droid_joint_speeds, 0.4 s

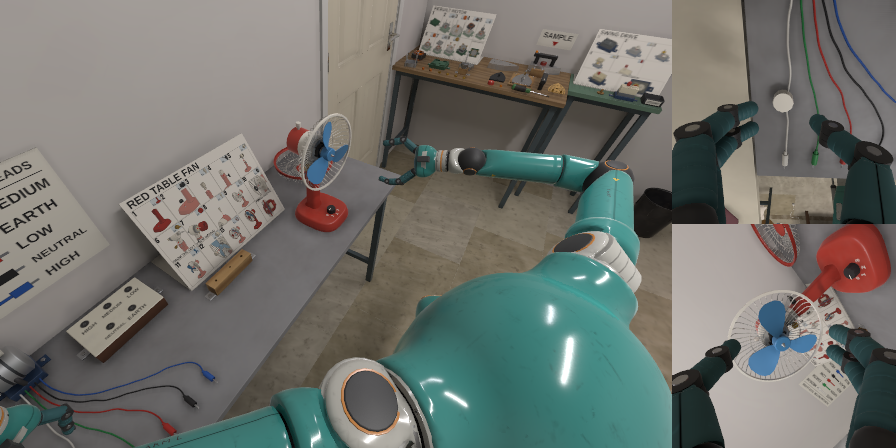R joints 56 86 -41 114 -119 11 66, 606 -228 261, 77 58 -28, -55 38 -74, 90, tips 0 -54 145, 12 53 146, -12 53 147. L joints 110 108 -127 72 119 -61 92, 350 695 96, 2 2 -100, 48 -88 -1, 52, tips 0 35 146, 12 -34 147, -12 -34 147. Torso joints 433. Base. Camera 3 309 796, 60 -36 -71, -50 -87 2

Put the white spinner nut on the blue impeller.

[0.00, 0.00, 0.00, 0.00, 0.00, 0.00, 0.00, 0.29, 0.000, 0.000, 0.000, 0.000, 0.000, 0.000, 0.000, 0.000, 0.000, -0.60, -0.23, 0.11, -0.06, 0.39, 0.40, -0.19, 0.68, 0.000, -0.021, -0.003, 0.000, 0.017, -0.003, 0.000, 0.013, -0.003, 0.000, 0.000, 0.000, 0.000]
